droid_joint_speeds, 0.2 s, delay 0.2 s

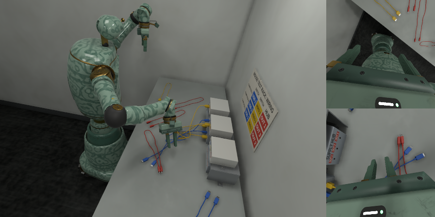R joints 112 81 -115 116 96 -111 156, 423 -506 88, 8 -48 -87, -99 -16 0, 25. L joints 140 31 -81 110 -93 130 -140, 333 105 393, 0 0 -100, 0 -100 0, 110. Torso joints 272. Base. Camera 215 -1102 793, 18 78 -60, 98 -18 7

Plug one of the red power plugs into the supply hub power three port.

[-0.16, 0.32, -0.04, -0.13, -0.27, 0.27, -0.16, 0.78, 0.00, 0.00, 0.00, 0.00, 0.00, 0.00, -0.01, 0.00, 0.000, 0.000, 0.000, 0.00]
